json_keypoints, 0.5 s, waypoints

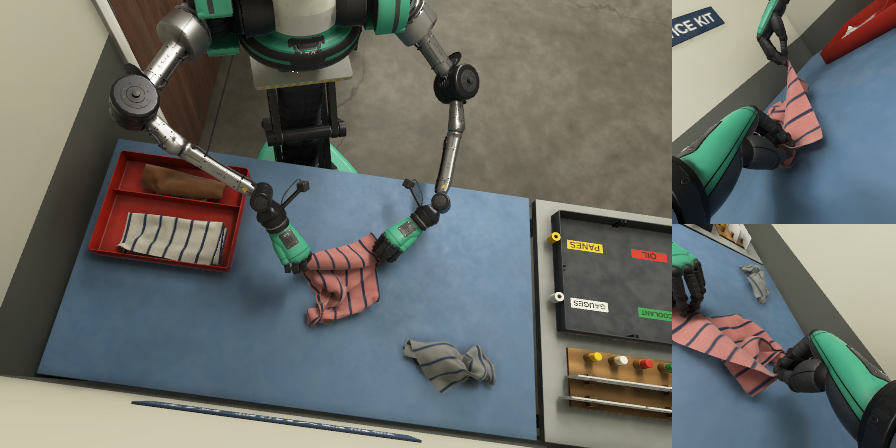R 571 -93 947, 17 8 -98, 88 43 18, 0, tips 13 47 123, 22 51 126, 4 50 125, -13 47 122, -27 49 109. L 549 134 848, 22 -43 -88, -38 79 -48, 0, tips 14 -43 124, 24 -53 126, 5 -52 127, -12 -47 121, -27 -49 109. Base. Camera 896 -146 2083, -34 13 -93, 19 98 7
{"right": {"points": [551.0, -102.2, 1065.4, 562.1, -97.1, 945.6, 579.7, -88.5, 949.3], "thumb": [13.3, 47.1, 123.1], "index": [22.4, 50.6, 125.7], "middle": [4.0, 50.0, 125.5], "ring": [-13.0, 47.4, 122.0], "little": [-27.3, 49.1, 109.3]}, "left": {"points": [522.8, 185.0, 953.8, 545.0, 141.6, 843.7, 552.5, 125.8, 853.3], "thumb": [14.4, -43.1, 124.2], "index": [23.9, -52.5, 126.1], "middle": [4.6, -51.9, 126.5], "ring": [-12.3, -46.7, 121.4], "little": [-27.1, -49.3, 108.7]}, "base": [0.0, 0.0, 0.000]}

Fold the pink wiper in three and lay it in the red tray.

{"right": {"points": [551.1, -101.4, 1063.0, 562.7, -96.3, 943.2, 580.3, -87.6, 947.0], "thumb": [17.2, 64.1, 115.6], "index": [20.0, 38.6, 120.7], "middle": [4.6, 44.3, 122.6], "little": [-27.2, 49.0, 109.3]}, "left": {"points": [524.9, 183.1, 953.3, 546.7, 139.6, 843.1, 554.1, 123.6, 852.7], "thumb": [16.9, -57.6, 118.2], "index": [20.4, -42.0, 122.1], "middle": [4.6, -45.4, 123.0], "ring": [-12.3, -48.7, 121.4], "little": [-27.5, -49.8, 108.7]}, "base": [-0.1, 0.0, 0.000]}
